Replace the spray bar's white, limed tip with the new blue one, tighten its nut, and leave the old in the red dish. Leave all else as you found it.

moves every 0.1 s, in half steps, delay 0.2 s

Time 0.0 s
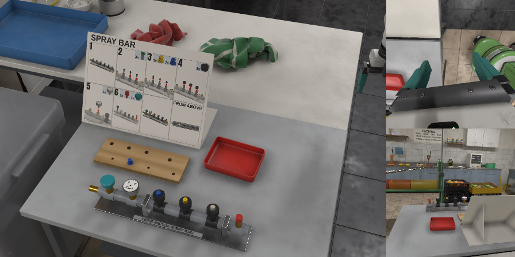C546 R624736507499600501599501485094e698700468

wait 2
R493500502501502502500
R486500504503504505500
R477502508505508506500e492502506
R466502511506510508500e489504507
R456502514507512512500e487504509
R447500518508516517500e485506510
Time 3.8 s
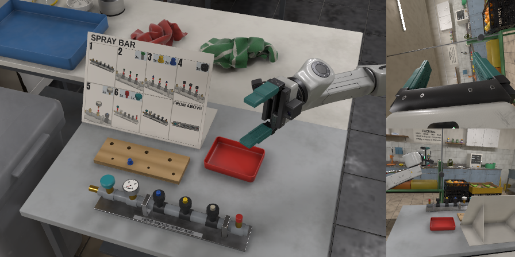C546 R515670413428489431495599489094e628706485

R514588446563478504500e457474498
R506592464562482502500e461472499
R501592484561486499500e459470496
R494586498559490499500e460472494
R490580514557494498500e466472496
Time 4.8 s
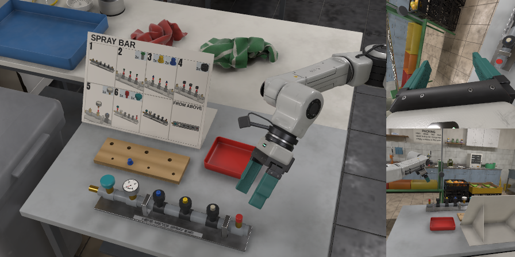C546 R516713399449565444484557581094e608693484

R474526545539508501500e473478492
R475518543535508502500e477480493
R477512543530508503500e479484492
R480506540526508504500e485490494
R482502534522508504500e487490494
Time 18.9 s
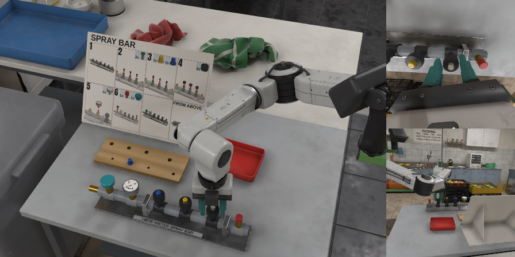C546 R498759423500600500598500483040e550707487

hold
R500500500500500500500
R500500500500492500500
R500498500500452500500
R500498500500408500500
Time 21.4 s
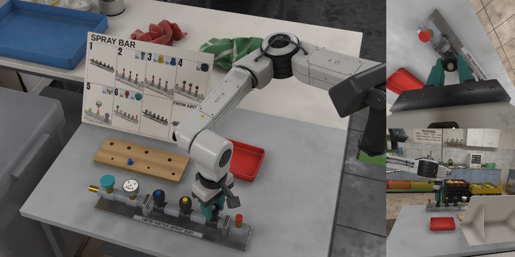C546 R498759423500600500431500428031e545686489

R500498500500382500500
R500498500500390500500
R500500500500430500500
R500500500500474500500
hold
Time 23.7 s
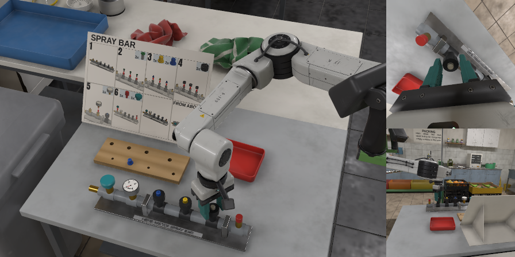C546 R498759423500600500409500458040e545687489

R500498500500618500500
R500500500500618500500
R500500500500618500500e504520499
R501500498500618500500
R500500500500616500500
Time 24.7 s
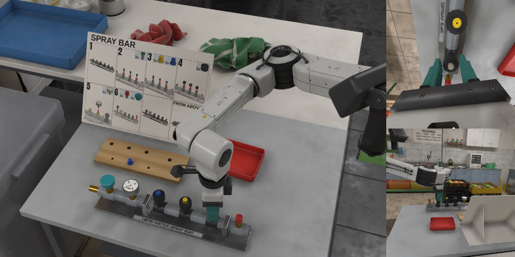C546 R498759423500600500517500599040e548696489

R500500500500618500500
R502500501501616498500e506530493
R502498499500616500500
R500500500500610500480
R500500500500570500500
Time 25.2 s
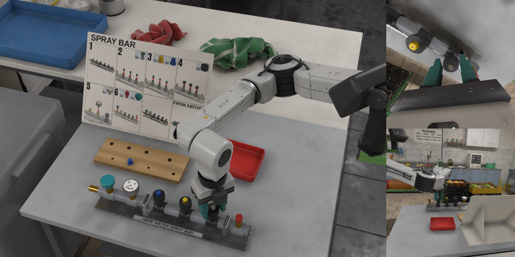C546 R498759423500600500595500531040e549703488

hold
R500498500500504500500
hold
hold
R500498500500492500500
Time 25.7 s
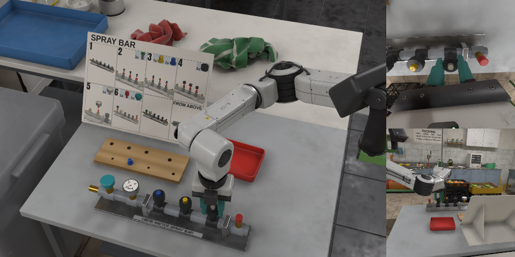C546 R498759423500600500598500479031e550707487

R500498500500452500500
R500498500500408500500
R500498500500386500500
R500498500502382501500
R500498500502382501500e493478502
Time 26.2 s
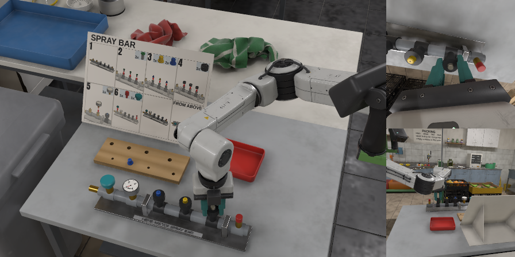C546 R498759423500600500599500513031e549704488

R500498500500382500500
R500498500500382500500
R500498500500382500500
R500498500500382500500
R500498500500384500500
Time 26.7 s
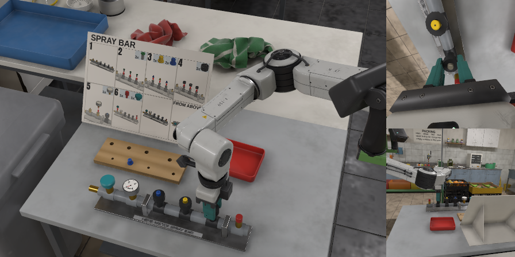C546 R498759423500600500534500594031e548697489

R500498500500382500500
R500498500499382502500e498486501
R500498500499382502500
R500498500500382500500
R500498500500382500500
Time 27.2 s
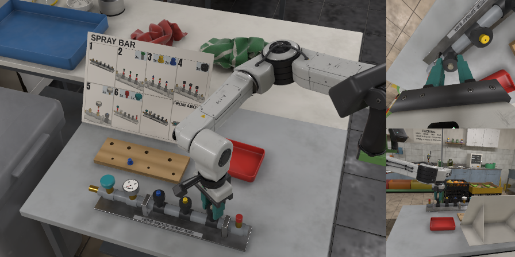C546 R498759423500600500441500581031e547692489

R500498500499382502500
R500498500499382502500e498490499
R500498500500382500500
R500498500499384502500
R500498500499384502500
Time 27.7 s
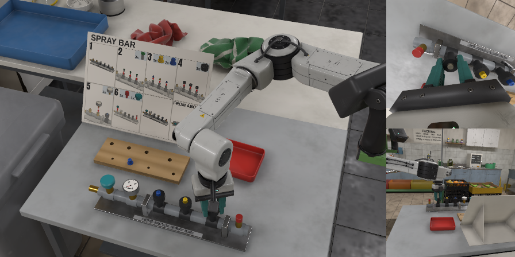C546 R498759423500600500401500485031e546687489

R500498500500382500500
R500498500500382500500
R500498500500382500500e501496502
R500498500500390500514
R500498500500430500509
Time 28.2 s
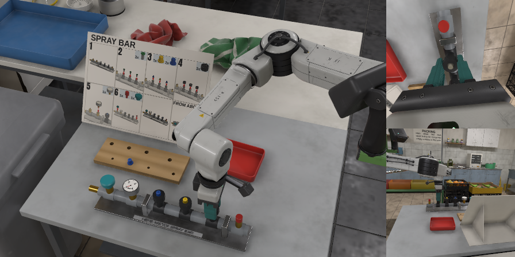C546 R498758423500600500478500402031e545684489

hold
hold
hold
hold
R500500500500508500500
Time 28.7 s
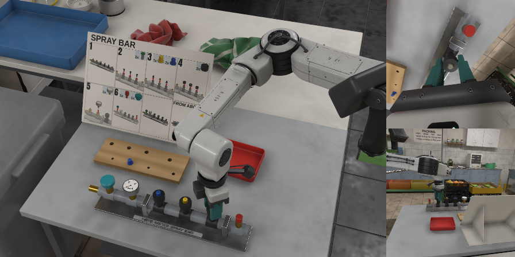C546 R498758423500600500530500405038e545683489

R500500500500548500500
R500500500500592500500
R500500500500612500500
R500500500500616500500
R502498501500618500500e505514504
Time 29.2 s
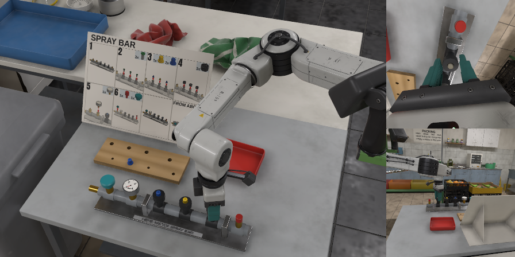C546 R498758423500600500496500400040e545684489

R502498501500618500500
R500500500500618500500
R501500498500618500500
R501500498500618500500e504518501
R500498500500618500500
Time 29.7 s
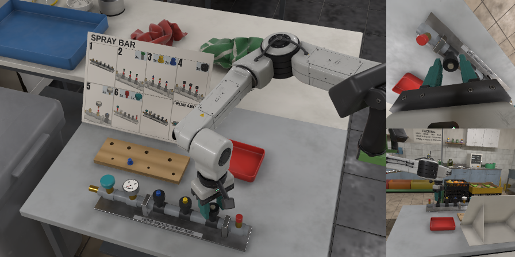C546 R498758423500600500410500457040e545687489

R500498500500618500500
R500500500502616501500
R500500500502616501500e502516499
R500498500500618500500
R500500500500618500500
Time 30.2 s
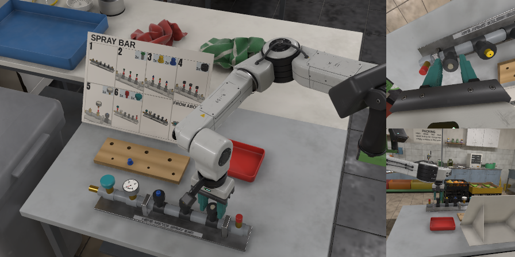C546 R498758423500600500420500561040e546690489

R500500500500618500500e506524500
R501498498500618500500
R502500501500618500500
R500500500500616500500
R500500500500616500500
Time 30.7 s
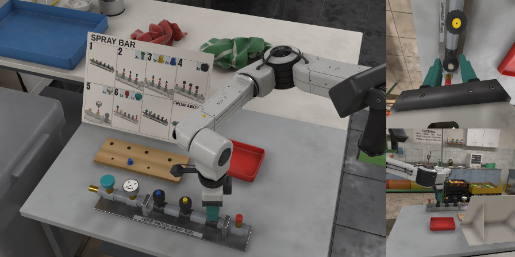C546 R498758423500600499506500600040e547696489

R500498500500618500500
R502498501500618500500e506530493
R502500501501618498500
R501500498501610498480
R500500500500568500500
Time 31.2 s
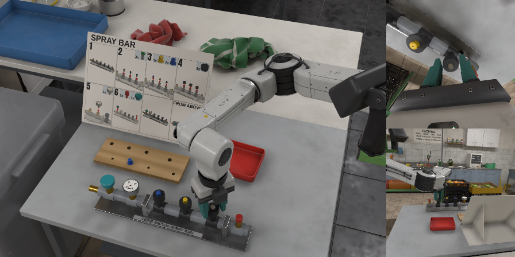C546 R498758423500600500595501530040e549702488

R500500500500524500500
hold
hold
hold
hold
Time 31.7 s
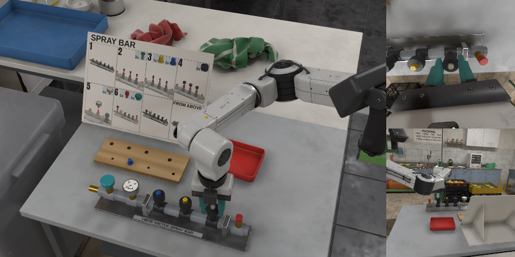C546 R498758423500600500598500479031e550706487

hold
R500498500500452500500
R500498500500404500500
R500498500500384500500
R500498500500384500500
R500498500499382502500
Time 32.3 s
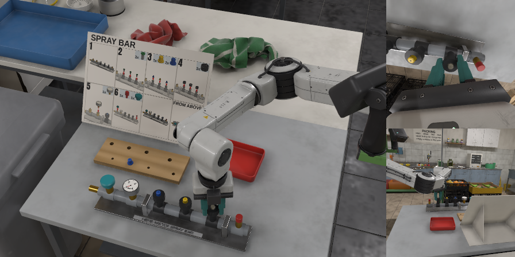C546 R498758423500600500600500502031e549703488

R500498500499382502500e495480503
R500498500500382500500
R500498500500382500500
R500498500499382502500
R500498500499382502500
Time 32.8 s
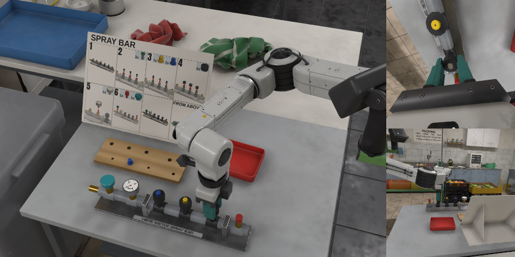C546 R498758423501600500534500594031e547696489

R500498500500382500500
R500498500500382500500e496486499
R500498500500384500500
R500498500500384500500
R500496500500382500500
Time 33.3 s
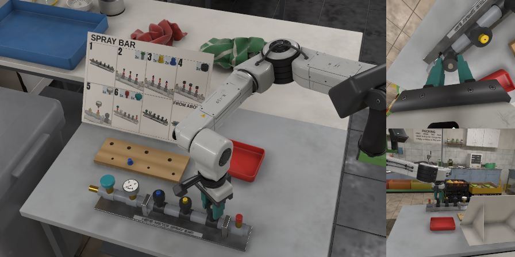C546 R498758423500600500432500574031e546691489

R500496500500382500500
R500494500500382500500e498490499
R500494500500382500500
R500494500500382500500
R500494500500382500500
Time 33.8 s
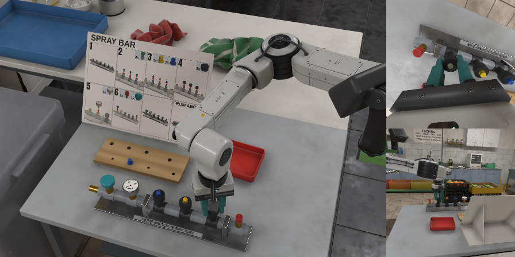C546 R498758423500600500403500475031e546687489

R500494500500382500500
R500494500500382500500
R500494500500382500500e497494497
R500500500500390500500
R500500500500432500500
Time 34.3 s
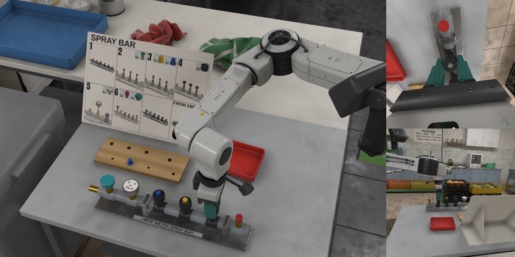C546 R498757423500600500478500402031e545683489

R502500501500476500500
R502500501500496500500
hold
R500496500
R500478500
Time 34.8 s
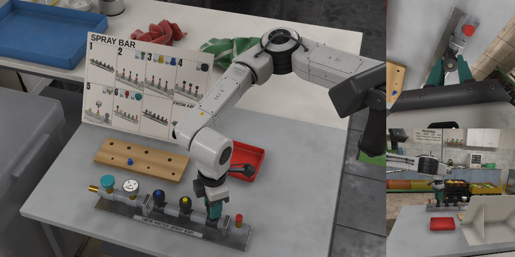C546 R498757423500600500530500405031e545683489

R502458501
R507448506500508500500
R512454514500520500500
R524472530500546500500
R536494542501570498500
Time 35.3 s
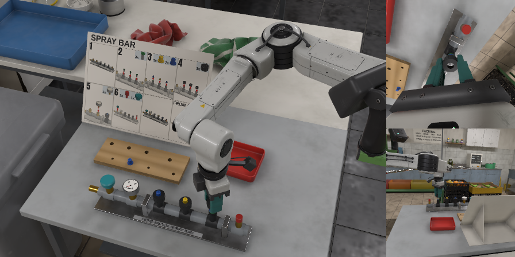C546 R499750423500600500528500404031e546678490

R540516549501584498500
R540532549500586500500
R541542545500588500500e551532538
R537546542500588500500
R532552539500588500500
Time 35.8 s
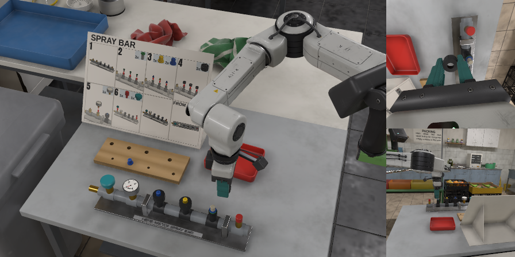C546 R506749433500600500474500403031e556677500

R529556536500586500500
R525556528500578500500
R518554522500564500500
R511556514500538500500
R506560508500514500500
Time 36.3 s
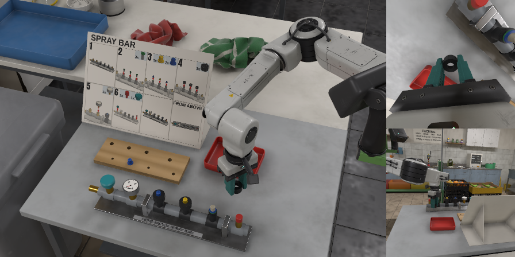C546 R516764444500600500409500457031e567688506

R503554503e507536496
R502542501
R502524501
hold
hold
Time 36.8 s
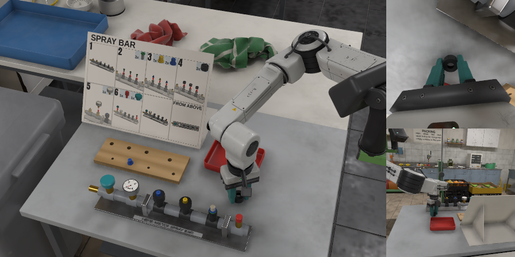C546 R518779446500600500404500474031e570697506

R500500500500500500514
hold
hold
hold
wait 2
R500488500
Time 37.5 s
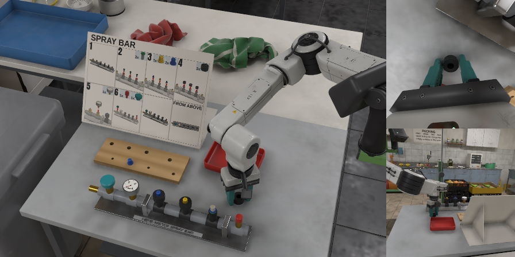C546 R518780446500600500404500474044e570698506

R500468500
R499446498499504502500
R496434493498510501500
R489434486491528503500
R486444477480552504500
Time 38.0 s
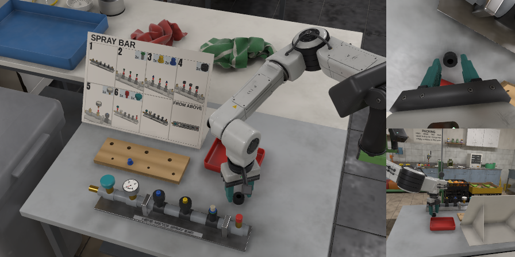C546 R518774446499600500403499475045e570694507

R483452472474570505500e531526509
R480456469470574502500
R476458468472574504500
R472460467476574510500
R468462466479576515500
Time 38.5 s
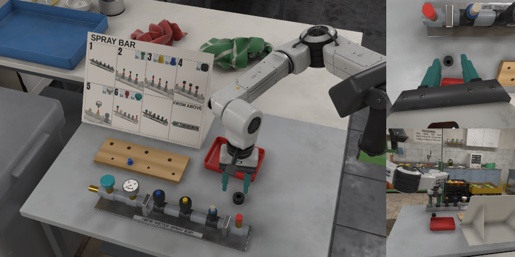C546 R514759440492598484403496523045e576695509

R467466465480576517500
R465470464479574521500e499536489
R463474462479574523500e491548481
R465478464482572524500e477548472
R465484469489568524500
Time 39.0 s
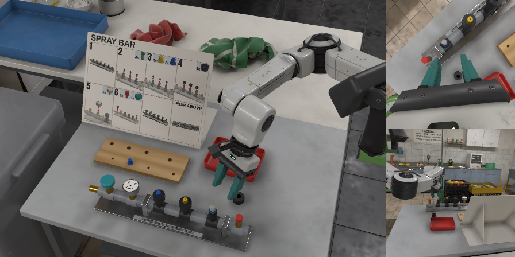C546 R505749431465591478441496581045e577702508

R470490474494558521500
R478494481495542517500
R489498488497526512500
hold
R498500499
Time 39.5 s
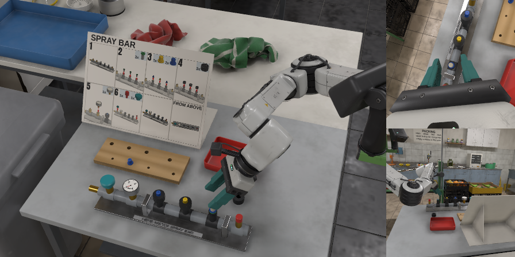C546 R497745424441581495490500600045e569712499

hold
hold
R502518501500500500481
R502534501
R500540500
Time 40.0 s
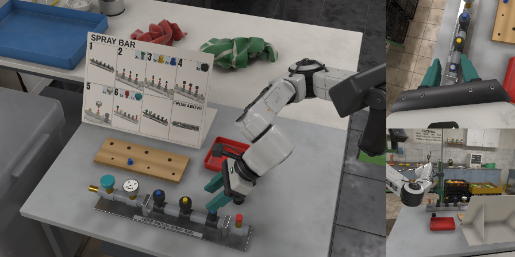C546 R496745423438578498498500600045e568714498

R500536500
R500520500
hold
R501500498
R501500498500500500474
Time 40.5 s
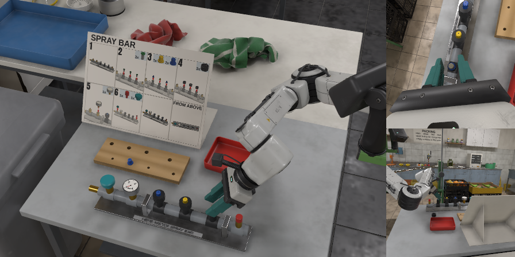C546 R496754423438578498498500600029e571718497

hold
hold
hold
hold
hold
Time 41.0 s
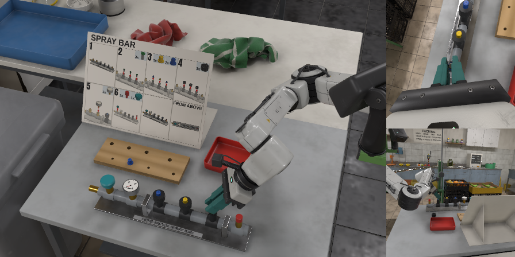C546 R496754423438578498498500600011e570718497

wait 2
R501478502
R504456507
R510446528500506500500
R516446553500514500500
R525452578500520500500
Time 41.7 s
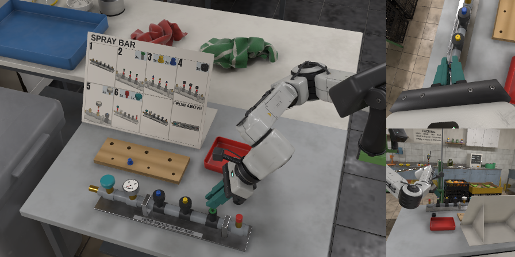C546 R497748424438578499498501600011e570716498

R530462595502524499500
R534482604501526498500
R535502606500526500500
R536522604500526500500
R533536600500526500500
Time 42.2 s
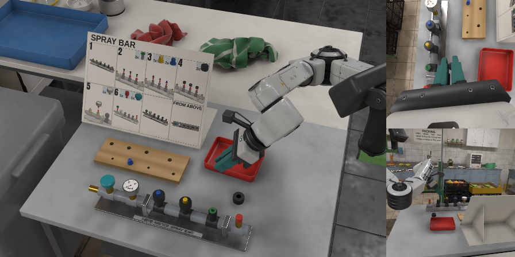C546 R503739444439579510516500599011e583711507

R530552595501526498500e588516507
R530564588501526498500e580520499
R527568577500524500500
R524566568500522500500
R518554551500516500500
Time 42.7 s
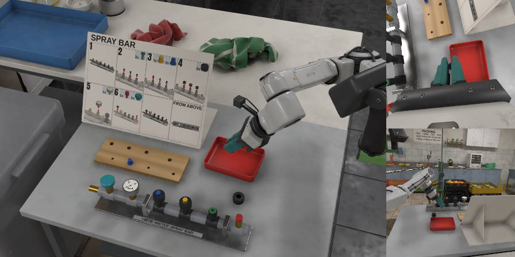C546 R513752473444579525541500591011e608715510

R513536533502512501500
R506516516
hold
R502500501
hold
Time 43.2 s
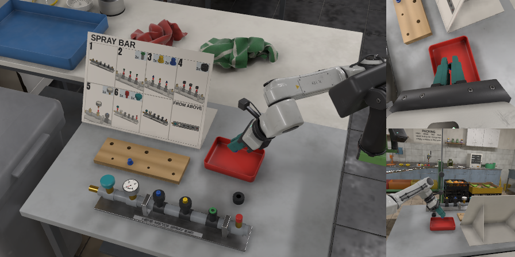C546 R516762483447578532551500586011e619720507

R500502500
R498514499
R500530500
R500542500
R501546498
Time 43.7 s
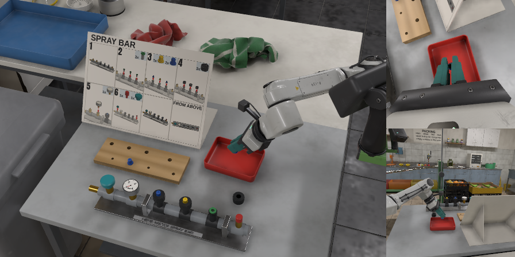C546 R516765483447579532551500586011e619721507

R501540498
R500530500
R500516500
hold
hold
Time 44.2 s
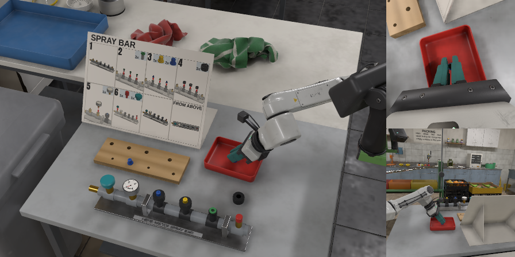C546 R516774483447578532551500586011e620725504

R502500501498500499519
hold
R500500500
hold
hold
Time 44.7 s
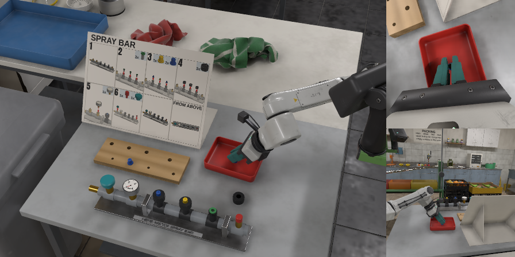C546 R516775483447579531551501586011e621725504

hold
hold
hold
R500488500
R500466500
R494446500
